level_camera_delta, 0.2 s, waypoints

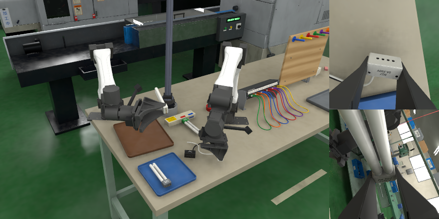R -5 523 846, 98 -4 -21, -7 -99 -15, 31. L 220 731 836, -11 99 -3, 0 -3 -100, 44. Camera 779, 0 53 85, 100 0 0

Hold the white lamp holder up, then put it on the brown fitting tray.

R500500500500500500490 L492500498499488505490
